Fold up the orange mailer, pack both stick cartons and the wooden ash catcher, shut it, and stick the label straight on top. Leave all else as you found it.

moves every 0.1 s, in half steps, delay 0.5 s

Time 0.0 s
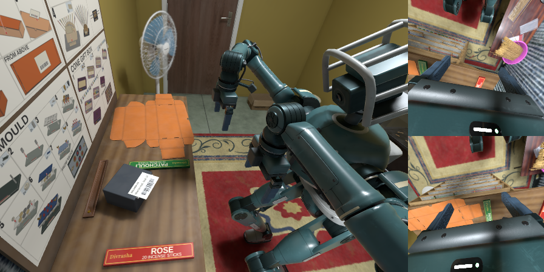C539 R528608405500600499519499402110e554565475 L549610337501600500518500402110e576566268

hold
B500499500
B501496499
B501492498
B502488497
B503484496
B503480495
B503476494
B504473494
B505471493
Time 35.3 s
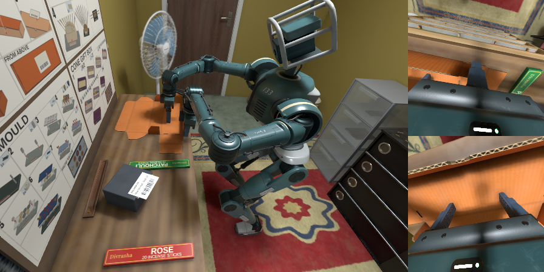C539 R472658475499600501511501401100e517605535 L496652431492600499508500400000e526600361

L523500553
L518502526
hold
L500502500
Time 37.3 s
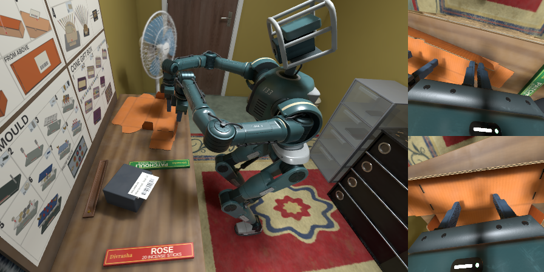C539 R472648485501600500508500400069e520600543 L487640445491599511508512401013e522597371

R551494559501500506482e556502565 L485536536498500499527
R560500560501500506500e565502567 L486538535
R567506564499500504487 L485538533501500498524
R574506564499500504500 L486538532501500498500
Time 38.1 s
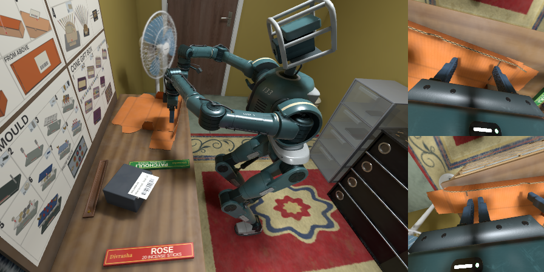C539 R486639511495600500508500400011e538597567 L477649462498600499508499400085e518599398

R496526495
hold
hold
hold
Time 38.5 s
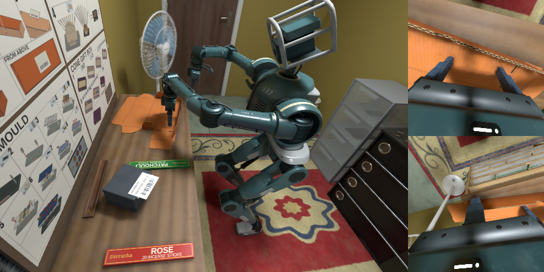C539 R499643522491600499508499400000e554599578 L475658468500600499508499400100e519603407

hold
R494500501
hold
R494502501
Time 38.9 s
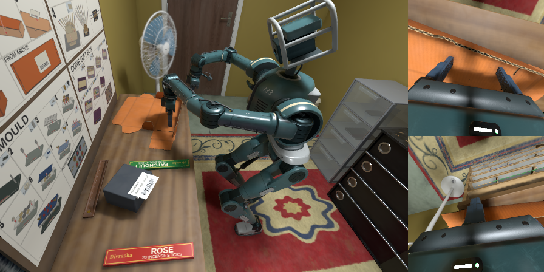C539 R499651520492600499508500400000e553602578 L475658468500600500508500400099e519603407

hold
hold
hold
L506524492
L515524487
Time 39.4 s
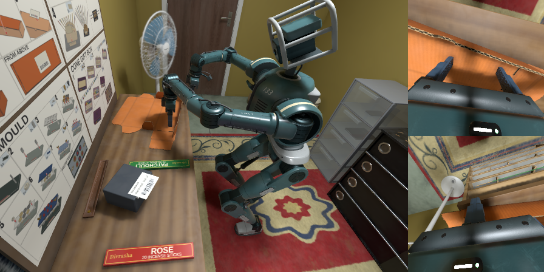C539 R499651521492600499508499400000e553602578 L475658468500600500508500400099e519603407

R497502500 L525524481e498506460
R497502500500498500500 L529524479501498498500
R496504502 L530524480
L530524480
L522524484
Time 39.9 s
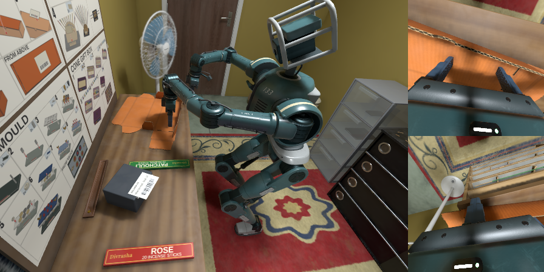C539 R498651521492600499508499400000e553602578 L475658468499600500508500400099e519603407

hold
hold
hold
L506524495500498497500
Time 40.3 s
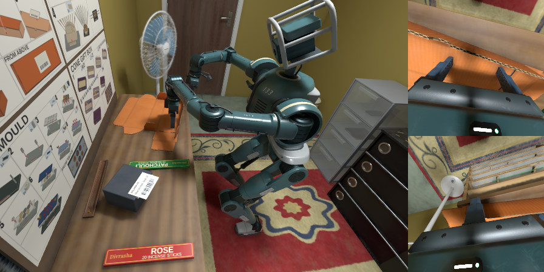C539 R498652521492600499509499400000e553602578 L479658465498600499508500400100e518603400

hold
R500500500
hold
hold
hold
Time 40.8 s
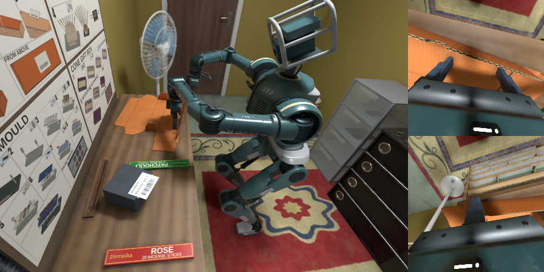C539 R498652521492600499509499400000e553602578 L481658463499600500508500400099e518603397

R496506505496512499500
R493512510491522498500
R479512514488520499500
R466506512487510500500
R459502504487504500500
R455502493487500500500
R457500480494500501500
R465500473e463498477
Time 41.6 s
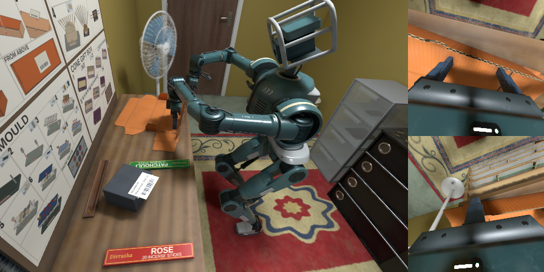C539 R497653522492600496501496400000e554602578 L481658463499600500508500400099e518603397

R479500479e473496482
R490502493502500501500e492494497 L505524496
R498502499e500500500
Re500502500
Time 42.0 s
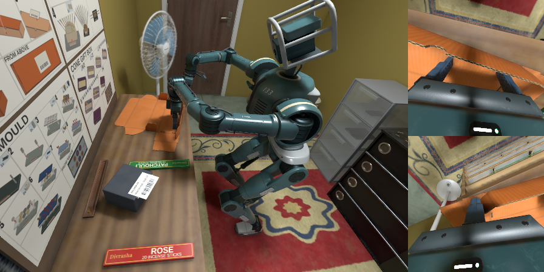C539 R490654523492599487497487401000e553603578 L481658463499600500508500400099e518603397

hold
hold
R492500484511500498500
R488496466522500497500
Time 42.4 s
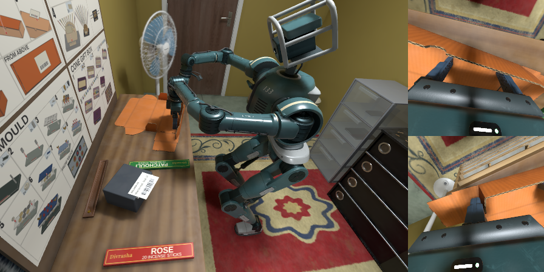C539 R485654519491599488497487401000e548603575 L481658463499600500508500400099e518603397

R495494454520500500500
R510496454510500500500
R521500463
R523502473
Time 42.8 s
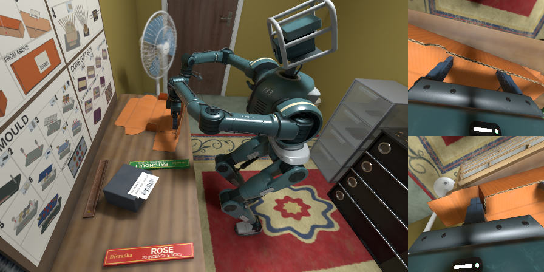C539 R485654519491599488497488401000e548603575 L481658463499600500508500400099e518603397

R517502485
hold
hold
R497498500498500499500
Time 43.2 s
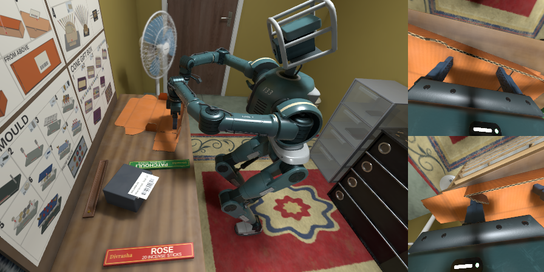C539 R485652511492600500497500400000e540602568 L481658463499600500508500400099e518603397

R488478503492500501500
R481456508484500501500
R484442511482500501500
R492444511483500499500 L505520494500502497500
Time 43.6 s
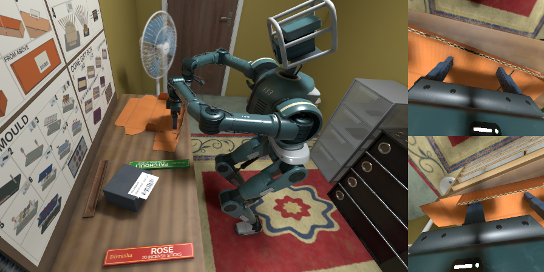C539 R489652508492600500497500400000e539602568 L481658463499600500508500400099e518603397

R497464508488500499500 L503498490500514497500
R500488503 L499472482500524497485
R500498500500500500500 L489452482500520500500
R500500497502500501517 L484448485502508501474
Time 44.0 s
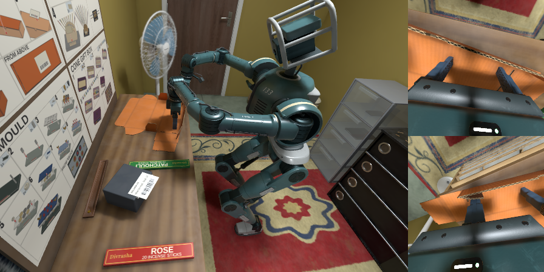C539 R487648508491599495497494400000e540601569 L481658463499600500508500400099e518603397

R488504483507500498500 L481456488
R478508466512500494533e456488459 L481458485500500500477
R473508457515500494500 L484460485
R473508457515500494532 L489462484499500502478
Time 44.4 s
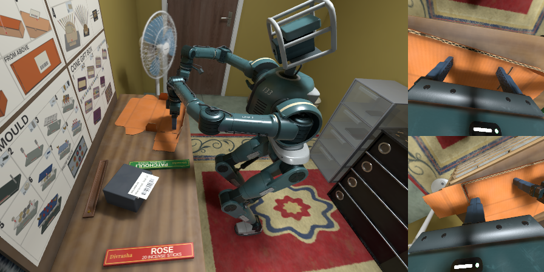C539 R486640510492599486497486401000e543600571 L481656461501600499500499400095e518602396

R477516455512500494500 L505472474
R479522451508500496530 L521476463499500504478
R483530447504500498500 L536484452501500506500e510492424
R485536443501500498529 L550492448502500507482e514492415
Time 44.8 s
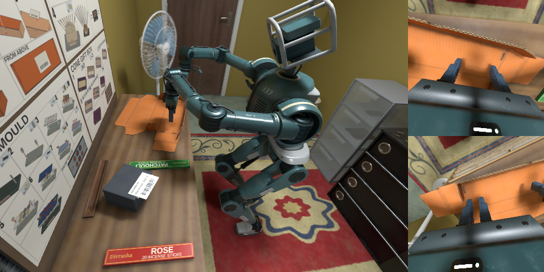C539 R484641507494599490496490401019e538599567 L478646458500600500496500400060e518597395

R487538445500500497500 L562500444501500506500
R488538446500500497527 L571506443499500504486
R487538447e478512456 L574512443499500504500
R489542452498500499500e480512457 L570526448499500504500
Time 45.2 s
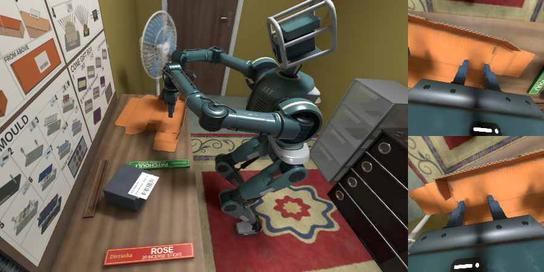C539 R478643497498600499496499400055e528598555 L478640453498600499496499400029e518594390

R493542470 L546554470
R497542488 L518578493
R498526499500500500500 L502558504
R500522500 L500524503
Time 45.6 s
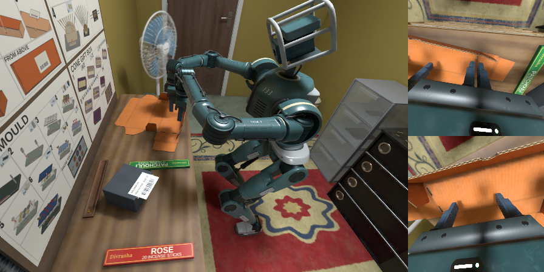C539 R475651485500600500496500400091e521602546 L490639441493600500496500400003e522593372

R500520500
hold
hold
hold
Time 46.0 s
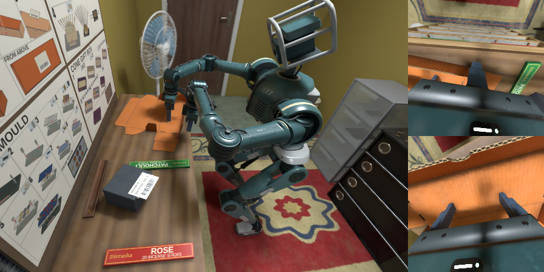C539 R474658479500600500496500400100e519604540 L500649434491600500496500400000e525599362

hold
L494502501
hold
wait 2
L468510489507500500500
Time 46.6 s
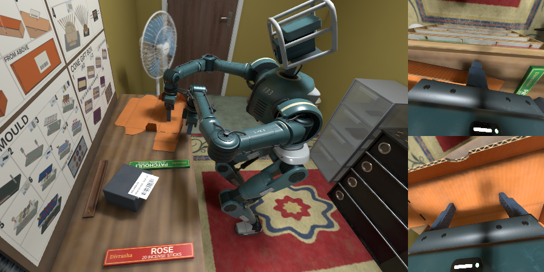C539 R474658479500600501496501400100e518604539 L501652434491600500495500400000e525600362

L437516480516500499500
L431514482518500499500
L442506496516500499500
L450500512510500500500
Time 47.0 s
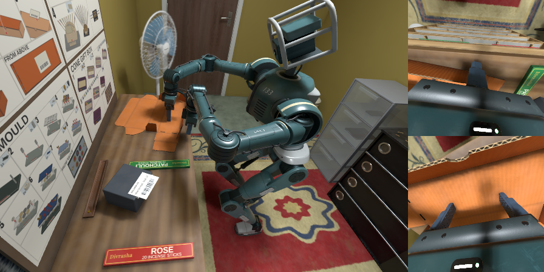C539 R474658479500600501496501400100e518604539 L500652435491600500496500400000e525600362

L455500526502500501500
L467498537489500502500
L479494544479500501500e470472573
L495494549482500501500
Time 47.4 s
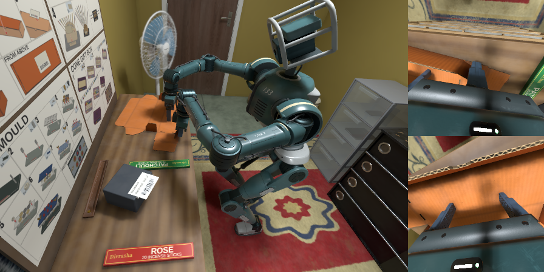C539 R474658479500600501496501400100e519604539 L489654432492599510495510401000e527604359

L510496550489500502500
L522500540
L527502528498500499500
L518502516
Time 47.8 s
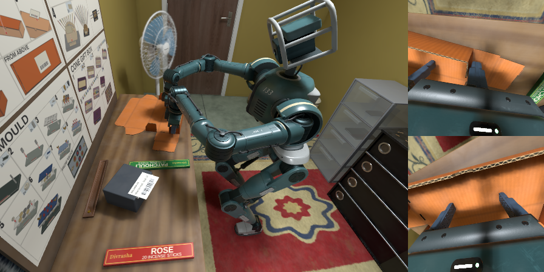C539 R474658479500600501496501400100e518604539 L482653438492599508495507400000e524604366

L507502508
hold
hold
hold
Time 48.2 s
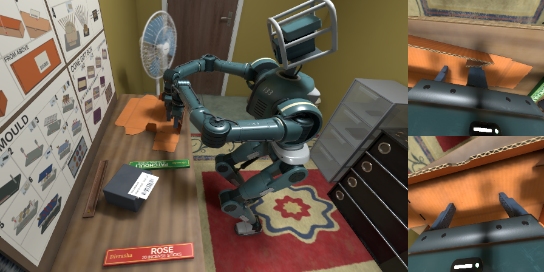C539 R474658479500600501496501400100e518604539 L484652446491600500495500400000e520600378

L497496500
L493466500
L490436500
L512436497500500500500
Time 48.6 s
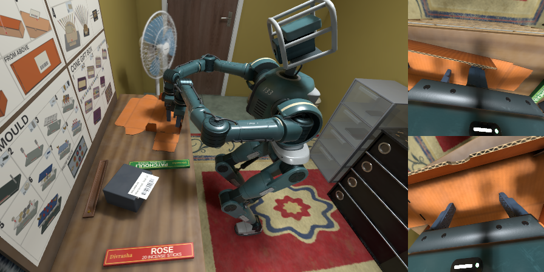C539 R474658479500600501496501400100e518604539 L486653448491600500495500400000e520600379

L543454493
L568480489500500503500e510482467
L574500491
L549536495
L513560500
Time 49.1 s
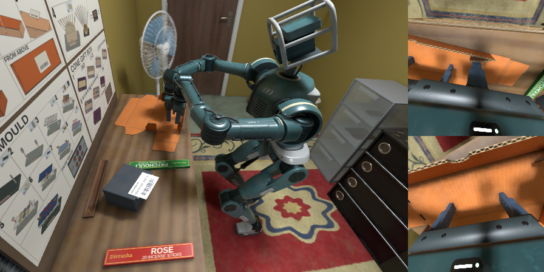C539 R474658479500600501496501400100e518604539 L485646448491600500495500400000e520597379

L482552504
L465526503
L456508502
L457506500
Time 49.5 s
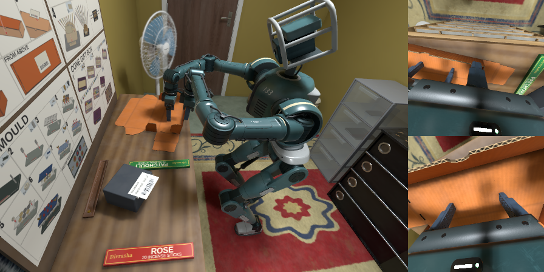C539 R474658479500600501496501400100e518604539 L498640446489599500495500400000e521594373

L472504501
L488498499
L504462495
R502516501 L506430495500500497517
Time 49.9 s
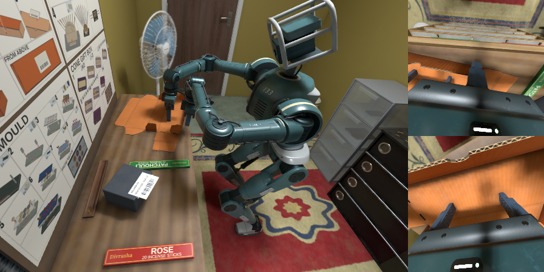C539 R474658479500600501496501400100e518604539 L497648446490599500495500400000e521598373

R502492507 L483446509499500494500
R504466518496500499484 L454484528499500494534
R503450535 L438506536499500494500
R504450551499500502469 L441510535499500494533e490496563
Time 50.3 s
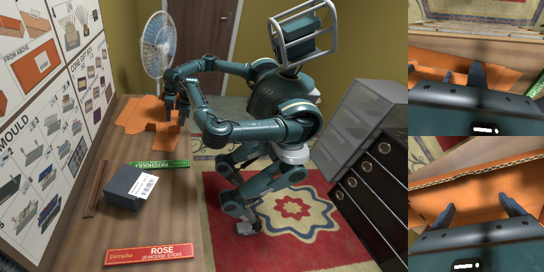C539 R474658478500600501496501400100e518604539 L491649446490600500495500400000e521599375

R506454558 L451518535499500494500
R506454558500500500471 L464526538500500497531
R506456558 L477536537500500497500
R504462561500500500474 L484540538501500498530
